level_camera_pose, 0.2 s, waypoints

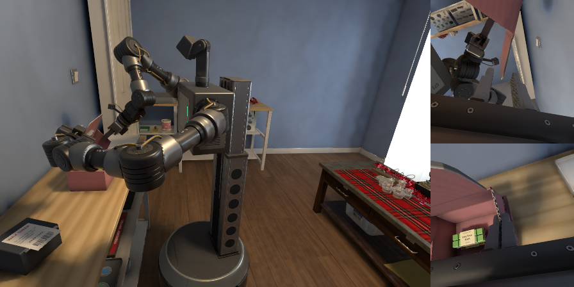R -509 406 1055, -73 67 -8, -9 3 100, 2. L -478 301 853, -14 1 99, -86 -49 -12, 30. Base. Camera 569, 2 36 93, 100 -5 0
R373601514427567492491503600002 L380575463486501599414451488030 B500500500

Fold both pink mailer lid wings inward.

R373601514427567491491503600000 L380575469486500599414451488030
